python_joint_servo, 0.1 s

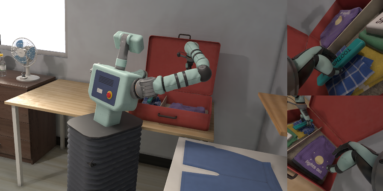R joints 110 76 -63 103 133 -102 60, 502 -193 352, -16 -8 -98, 88 45 -18, 35, tips 13 15 104, 18 63 105, 3 63 106. L joints 54 51 -34 100 97 -81 10, 546 153 77, 0 0 -100, -52 85 0, 25, tips 13 -22 104, 18 -59 105, 3 -60 105. Torso joints 187. Base. Camera -957 -1194 748, 69 66 -31, 71 -70 8
right.servo_j([1.911, 1.324, -1.099, 1.796, 2.325, -1.788, 1.056])
right.gripper.move(0.035)
right.move_thumb(0.013, 0.015, 0.104)
right.move_index(0.018, 0.063, 0.105)
right.move_middle(0.003, 0.063, 0.106)
left.servo_j([0.941, 0.885, -0.592, 1.741, 1.695, -1.414, 0.176])
left.gripper.move(0.025)
left.move_thumb(0.013, -0.022, 0.104)
left.move_index(0.018, -0.059, 0.105)
left.move_middle(0.003, -0.060, 0.105)
torso.move(0.187)
base.move(0.000, 0.000, 0.000)

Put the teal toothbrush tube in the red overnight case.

right.move_thumb(0.013, 0.016, 0.104)
left.servo_j([0.931, 0.881, -0.592, 1.739, 1.682, -1.403, 0.165])
left.gripper.move(0.010)
left.move_thumb(0.014, -0.038, 0.099)
left.move_index(0.017, -0.047, 0.102)
left.move_middle(0.003, -0.053, 0.103)
